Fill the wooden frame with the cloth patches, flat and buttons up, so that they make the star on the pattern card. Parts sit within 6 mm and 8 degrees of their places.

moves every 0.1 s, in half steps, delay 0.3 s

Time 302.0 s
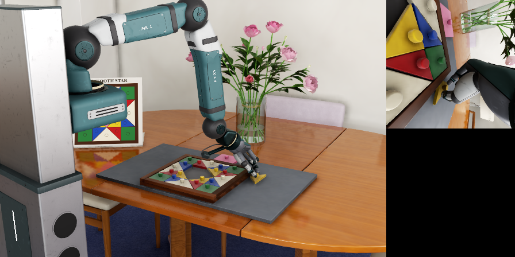C516 R551643619554581478536501593007t515531624i516561626m507544575e499513592

Rt500503499i500496498m500499499
Rt501505499i501495498m500500497
R500500500502502502500t501504499i501497499
R502492498507510507500t501504499i501496499m500500497
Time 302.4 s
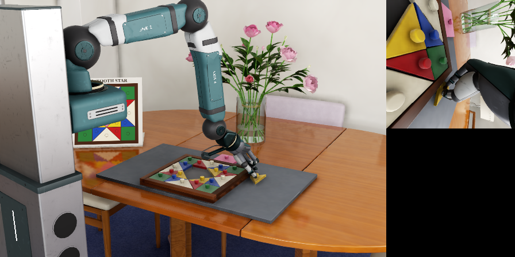C516 R552643619554581478536501593005t515531624i516558626m507544574e499513592

R505486493512522516500t500504499m500500497
R510482486522538529500m500500497
R514484482529552538500
R515488480532558540500
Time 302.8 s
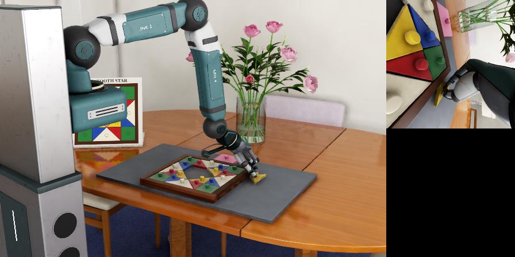C516 R552642618548585478543499590004t515532624i516558626m507544571e499511591

R516492482529556536500
R512500484522544527500
R507508491515532520500
R502510500514526514500
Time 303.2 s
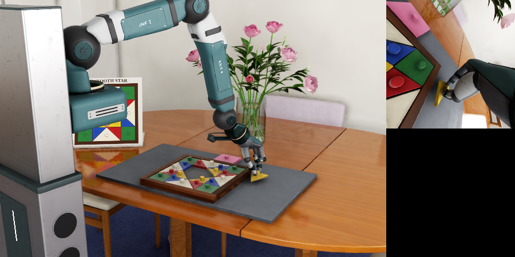C516 R553639615516598486574498567004t515532624i516558626m507544569e500506586

R501508508514524512500
R497508510514522510500
R498510512513520508500
R497510510513520506500
